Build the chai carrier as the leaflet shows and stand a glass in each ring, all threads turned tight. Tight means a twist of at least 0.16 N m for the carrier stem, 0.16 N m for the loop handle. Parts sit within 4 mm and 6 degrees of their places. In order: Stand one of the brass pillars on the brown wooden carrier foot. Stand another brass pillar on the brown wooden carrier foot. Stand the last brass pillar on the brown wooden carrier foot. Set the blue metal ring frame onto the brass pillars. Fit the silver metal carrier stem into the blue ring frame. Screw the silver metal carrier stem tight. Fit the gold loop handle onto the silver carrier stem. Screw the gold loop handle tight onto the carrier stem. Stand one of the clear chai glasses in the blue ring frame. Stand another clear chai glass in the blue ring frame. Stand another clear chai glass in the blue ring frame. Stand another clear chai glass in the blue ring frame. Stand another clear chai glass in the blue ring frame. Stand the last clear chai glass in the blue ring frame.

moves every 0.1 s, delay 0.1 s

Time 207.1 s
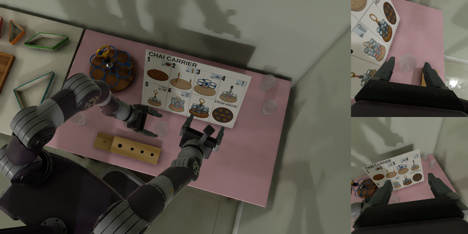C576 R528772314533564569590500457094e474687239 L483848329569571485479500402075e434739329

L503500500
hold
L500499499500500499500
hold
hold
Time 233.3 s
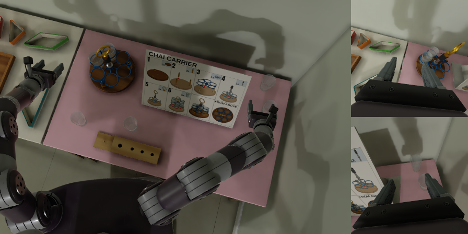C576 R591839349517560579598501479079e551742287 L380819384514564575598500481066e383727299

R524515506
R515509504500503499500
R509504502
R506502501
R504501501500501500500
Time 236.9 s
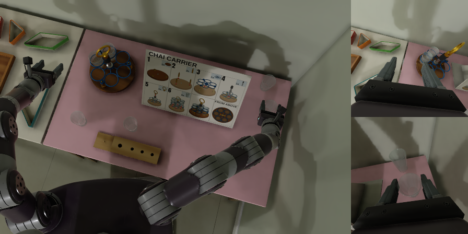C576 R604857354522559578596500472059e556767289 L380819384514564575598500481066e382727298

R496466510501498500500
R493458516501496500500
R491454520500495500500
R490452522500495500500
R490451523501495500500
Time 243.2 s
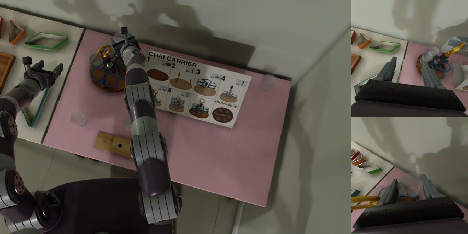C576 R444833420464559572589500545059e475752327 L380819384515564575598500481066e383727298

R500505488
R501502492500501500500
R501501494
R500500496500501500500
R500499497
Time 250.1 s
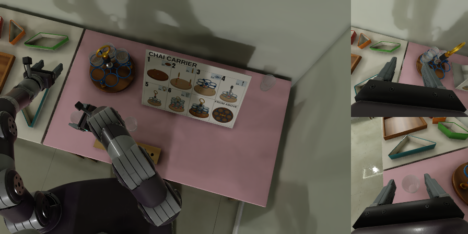C576 R399847341429565529538500593076e453744305 L379819384515564575598500481066e383727298

R495517501500500501497
R494520502
R495518502
R497515501
R498510500
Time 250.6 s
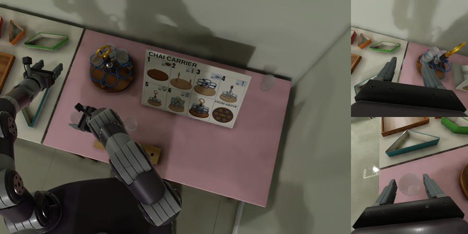C576 R396856343429564528537501593070e451754306 L379819384515564575598500481066e383727298

hold
R501500499
hold
R501499500500500500484
hold
hold
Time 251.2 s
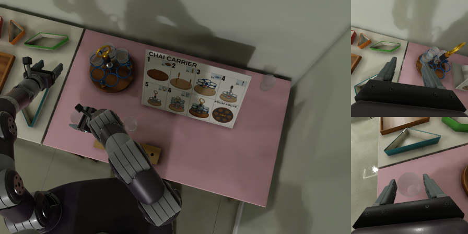C576 R395858343429564528537500593068e451757307 L379819384515564575598500481066e383727298

hold
hold
R501499499500500500494
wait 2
R501491500
R502482502500501500500
R504474509500504500500
R506469516501506500500
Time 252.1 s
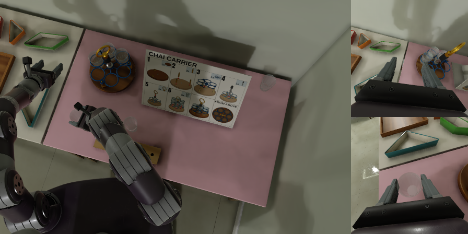C576 R396854344429564529539500592059e451753306 L379819384515564575598500481066e383727298

R508465522501508500500
R509465526500509500500
R509468530500509500500
R511472534500510500500
R513479537500510500500
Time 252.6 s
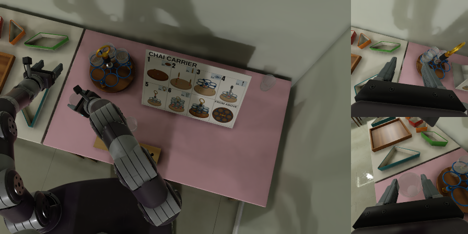C576 R400836358435564540553500585059e455739307 L379819384515564575598500481066e383727298

R514487540500510500500
R514496542501510500500
R514503543501510500500
R514508541501510500500
R513510537501509500500
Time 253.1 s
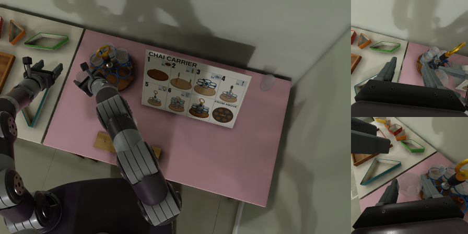C576 R408833381444565551567500574059e459740313 L379819384515564575598500481066e383727298

R511508526500507501500
R507505516500504501500
R504503509501502500500
R503502505501502500500
R502501503
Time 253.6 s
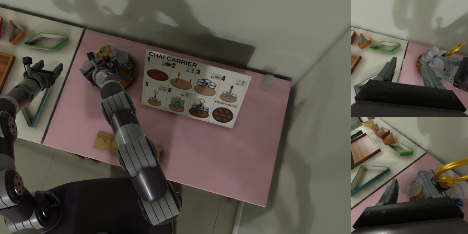C576 R412837393448564557574500568059e460748318 L380819384515564575598500481066e383727298

R502500502
hold
hold
hold
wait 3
R504507498
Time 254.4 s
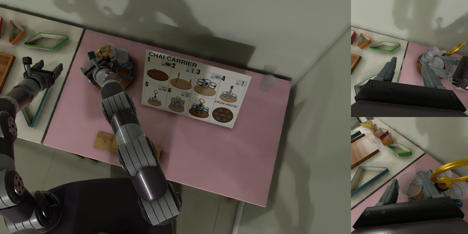C576 R412838394448564557574500567059e461749318 L379819384515564575598500481066e383727298

R506515498
R506520498500501500500
R504523499
R502522500
R502519499
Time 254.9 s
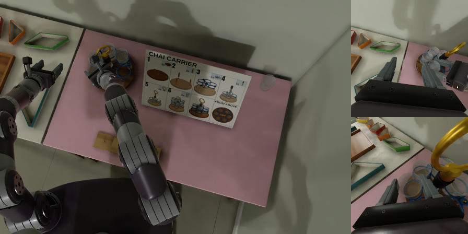C576 R414848394449564557575500566059e461756319 L380819384515564575598500481066e383727298

R502514499
R501510499
R501505498
hold
hold
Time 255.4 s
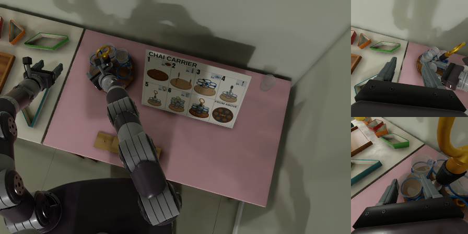C576 R414854394449564558575500566059e461764319 L380819384515564575598500481066e383727298

hold
R501501498499500500510
R501501498499500500507
hold
hold
hold
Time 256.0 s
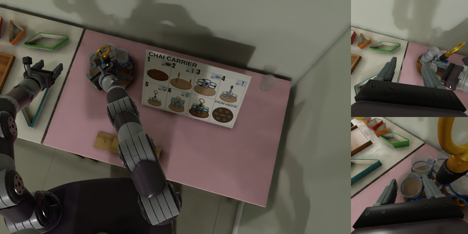C576 R414854394449564557575501566066e461764319 L379819384515564575598500481066e383727298

hold
R503491496
R506482493
R510475490
R513472487
R519476485501501500500
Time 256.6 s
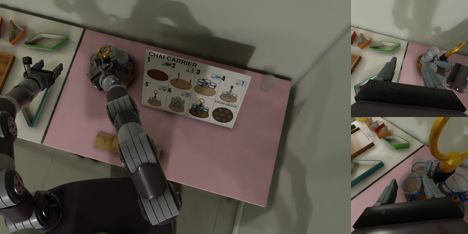C576 R417848391449564557575500566066e462756318 L379819384515564575598500481066e383727298

R526483484500502500500
R534488481500503500500
R541491478500504500500
R545492476501504501500
R546491476501504501503
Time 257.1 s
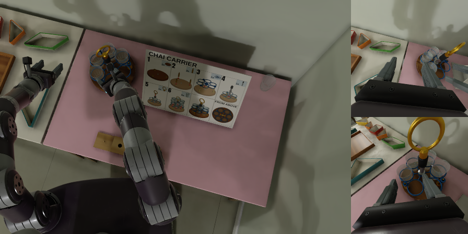C576 R432839382452564560578500563066e471742314 L379819384515564575598500481066e383727298

R546491477500505500500
R547492478500505500500
R548492479501505501500
R548492481501505501500
R549492483500506500500
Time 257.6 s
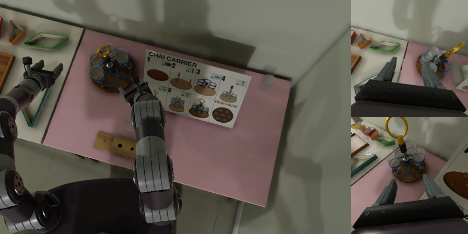C576 R458835369456562565583500556069e485734308 L380819384515564575598500481066e383727298

R550492485500507500500
R550492487501507500500e530494485
R551492489501507500500e530494486
R552492490500507500500
R552492492500507500500
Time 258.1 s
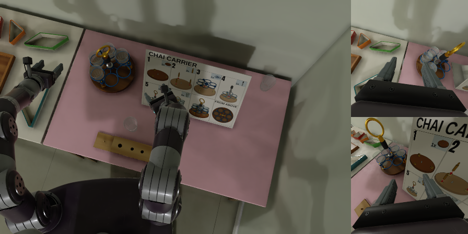C576 R485831362464561570589500545069e501729302 L380819384515564575598500481066e383727298

R552493493500508500500
R552493493501508500503
R553492494501508500500
R553493494500508500500
R553493494500508500500
